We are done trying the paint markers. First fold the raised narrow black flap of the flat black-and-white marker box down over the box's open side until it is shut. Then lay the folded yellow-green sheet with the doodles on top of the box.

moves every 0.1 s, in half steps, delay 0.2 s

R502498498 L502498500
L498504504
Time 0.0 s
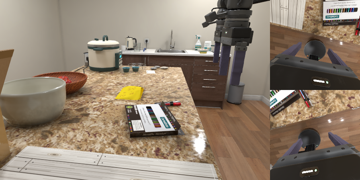C518 R600542482500600500516500599110e683465469 L572539400500600500516500599110e649466364

L490512512500498502500
L477526529500494502500
L463540545500492504500
L453552555500490504500
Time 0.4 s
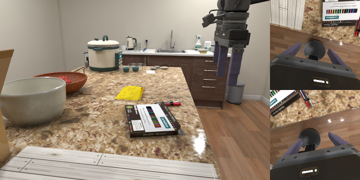C518 R600542482500600500516500599110e682465469 L570541402499600500514500599110e648467366

L447556561502490504500
L443560563502490506500
L445560565500490506500
L445558565500488506500
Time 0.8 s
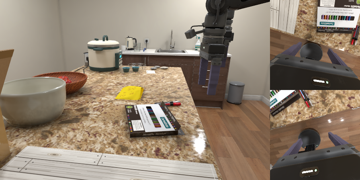C518 R599542482500600500516500599110e683465469 L559553415498600500507501600110e640472381

L445558565502488508500
L445558563502490508500
L445558563502490506500
L445556563502490506500
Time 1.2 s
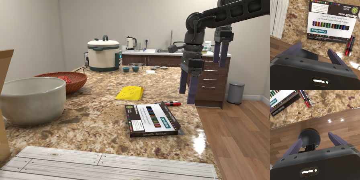C518 R599542482500600500516500599110e683465469 L547567429494600499498501600110e629483395

L449554559502490506500
L459542547502492506500
L473528531502494504500
L486512516
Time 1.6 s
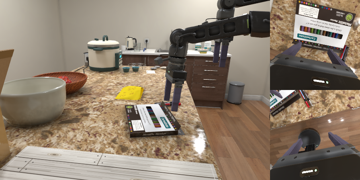C518 R599542483500600500516500599110e683465469 L535579442491600498491501600110e617499405

hold
hold
L502498498
hold
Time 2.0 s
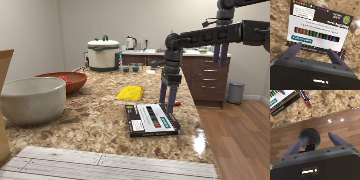C518 R599542483500600500516500599110e683465469 L532582446490600498489501599110e613507407

L502510498
L502526500
L510532502
L522526501
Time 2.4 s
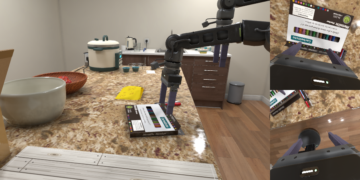C518 R600542483500600500516500599110e683465469 L532584446490599499489500599110e614507407

L534516501e530478513
L538510501
L534512501
L526518499
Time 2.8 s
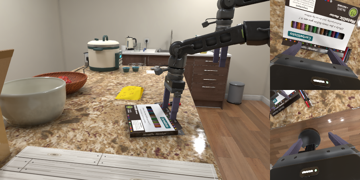C518 R600542482500600500516500599110e683465469 L538589447490599499489500599110e617504409

L514520500
L500518498
L488512496
L482504496
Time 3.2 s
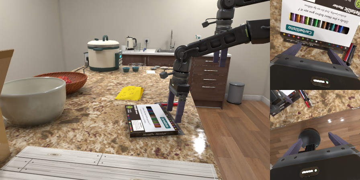C518 R600542483500600500516500599110e683465469 L542593447490599499489500599110e621502410

L486500496
hold
hold
hold
